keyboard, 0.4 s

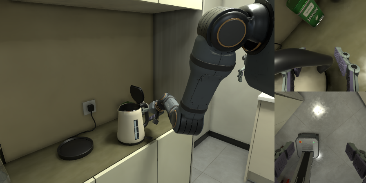R 653 272 1014, 0 100 0, 100 0 -2, 106. L 37 468 994, -49 65 58, 85 49 18, 64. Camera 562, -1 30 96, 100 3 0

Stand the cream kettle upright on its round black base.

L> x17
